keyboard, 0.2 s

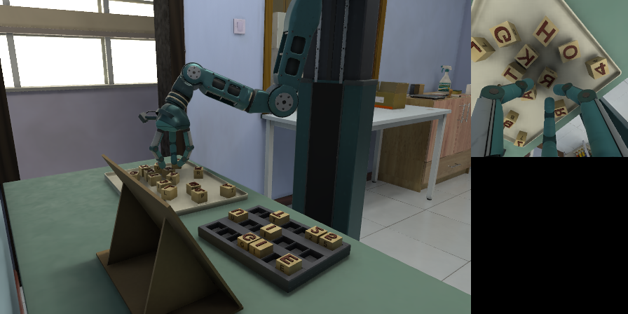R -171 277 959, 0 100 -1, 72 0 69, 31, tips 0 -39 153, 14 8 153, -14 8 152. Base. Camera 332, 0 27 96, 100 -1 0

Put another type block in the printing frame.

> a4 w6 e2
